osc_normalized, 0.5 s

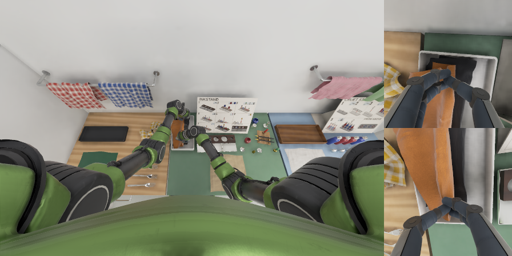R 453 73 68, 13 16 -98, -1 -99 -16, 0, tips 0 -4 141, 12 -2 145, -12 7 143. L 643 79 67, 22 16 -96, 0 -99 -16, 0, tips 0 0 141, 12 -3 143, -12 -1 145. Base. Head 0 63. Camera 98 0 959, 46 0 -89, 0 -100 0

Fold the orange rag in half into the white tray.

[-0.004, -0.079, -0.067, 0.041, 0.001, 0.000, 1.00, 0.000, 0.000, 0.000, 0.000, 0.000, 0.000, 0.000, 0.000, 0.000, 0.001, -0.070, -0.071, 0.040, -0.008, -0.001, 1.00, 0.000, 0.000, 0.000, 0.000, 0.000, 0.000, 0.000, 0.000, 0.000, 0.000, 0.000, 0.000, 0.000, 0.000]
